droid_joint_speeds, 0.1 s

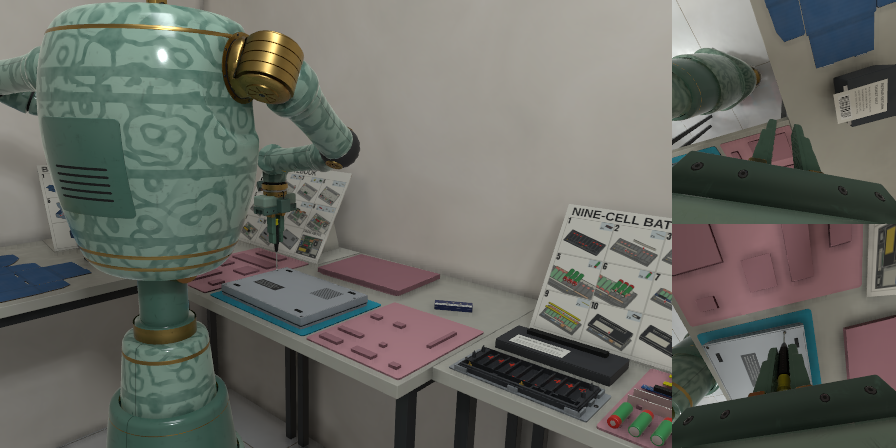R joints 62 7 -87 73 90 -97 -154, 439 -2 122, 1 -1 -100, 95 -33 1, 14. L joints 42 90 -71 131 90 -79 18, 264 387 199, 1 0 -100, 76 65 1, 22. Torso joints 468. Base. Camera -842 -786 506, 88 42 -22, 43 -90 1

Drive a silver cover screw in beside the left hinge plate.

[-0.03, -0.02, 0.00, -0.07, -0.04, 0.05, -0.06, 1.00, 0.00, -0.02, 0.00, -0.02, 0.02, -0.01, -0.01, 0.80, 0.000, 0.000, 0.000, 0.00]
